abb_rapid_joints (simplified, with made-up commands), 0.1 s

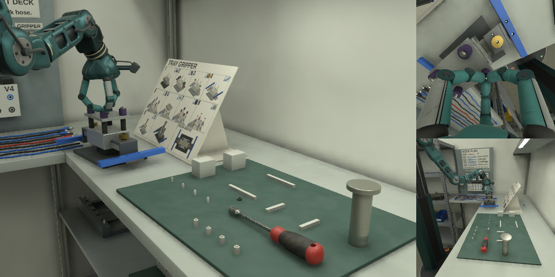R joints -42 25 84 -7 -69 -169, 464 327 146, 0 1 -100, -86 -52 -1, 6, tips 0 -11 137, 10 6 137, -10 6 137. Torso joints 844. Base. Camera 112 -756 361, 52 81 -26, 84 -54 0
MoveAbsJ [-41.8,24.7,84.5,-7.3,-69.4,-169.0], v10, fine, tool0;
g_MoveTo 6.2;
Set_thumb [0.0,-10.6,136.8];
Set_index [10.1,5.8,137.5];
Set_middle [-10.3,6.0,137.3];
Set_torso [844.2];
Set_base [0.0,0.0,0.0];

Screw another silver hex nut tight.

MoveAbsJ [-42.1,25.1,83.8,-8.6,-69.9,-167.3], v60, fine, tool0;
g_MoveTo 3.5;
Set_thumb [0.0,-9.6,135.4];
Set_index [7.7,4.4,135.4];
Set_middle [-7.8,4.5,135.4];
